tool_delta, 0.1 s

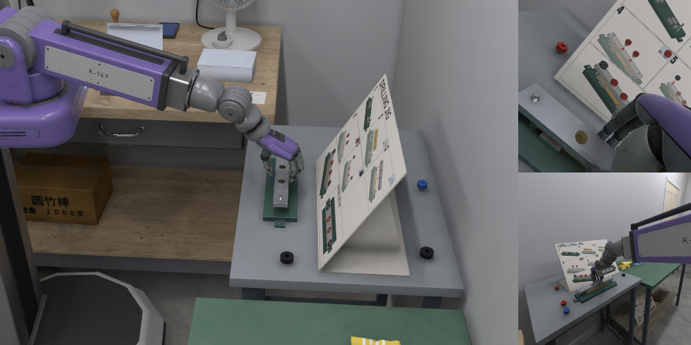R 66 951 1385, 1 100 1, 100 -1 -1, 29, tips 15 25 121, 21 69 123, 4 68 123, -12 68 119, -28 67 108. Base. Camera 1844, 1 57 82, 100 -1 0

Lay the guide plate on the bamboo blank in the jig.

R500500500500500500486t500499500i500499500m500499500r500499500l500500500
